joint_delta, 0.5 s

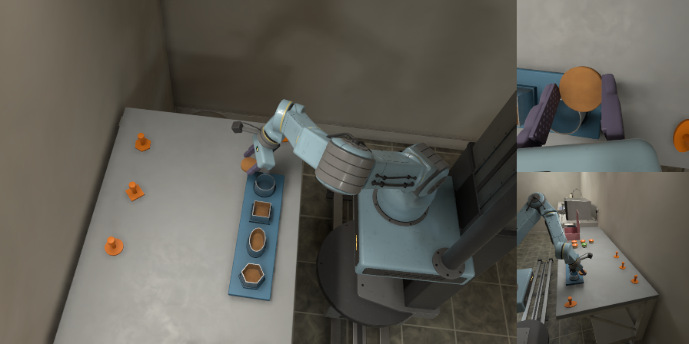R joints -42 49 -73 132 84 67 51, 520 -47 89, 51 11 -86, 24 -97 2, 47. Torso joints 466. Base. Camera 498 733 1276, -1 -52 -85, -99 -8 6

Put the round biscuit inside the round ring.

R442477497598542504405493 T501
